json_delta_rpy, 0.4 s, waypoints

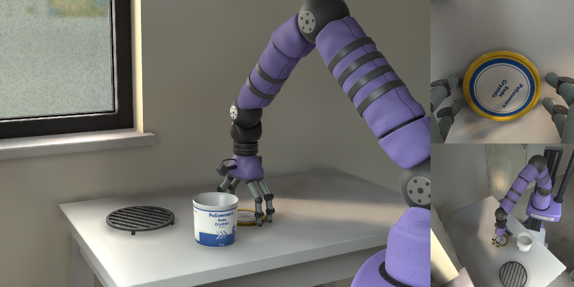R 507 -218 16, 0 0 -100, 94 -34 0, 110, tips 19 -63 147, 18 62 146, -18 63 147, -18 -63 146. Camera -22 1054 501, 42 -88 -22, -90 -43 1

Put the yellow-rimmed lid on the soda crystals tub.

{"arm": {"position": {"x": 0.1, "y": 0.0, "z": -4.3}, "rotation": {"roll": 0.0, "pitch": -0.1, "yaw": 0.0}, "thumb": {"thumb_x": -0.1, "thumb_y": 0.6, "thumb_z": -0.8}, "index": {"index_x": 0.0, "index_y": 0.1, "index_z": -0.2}, "middle": {"middle_x": 0.0, "middle_y": 0.3, "middle_z": -0.1}, "ring": {"ring_x": 0.0, "ring_y": 0.0, "ring_z": -0.4}}}
